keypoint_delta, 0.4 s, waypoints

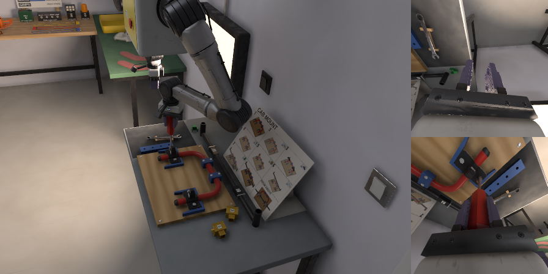R -106 801 1207, 0 100 -1, -97 0 25, 29. L -218 786 1530, 0 100 -1, -9 1 100, 28. Base. Camera 993, 3 58 81, 100 -6 0

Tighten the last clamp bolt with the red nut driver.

R501500498459500496540500509 L500500500 B500500500
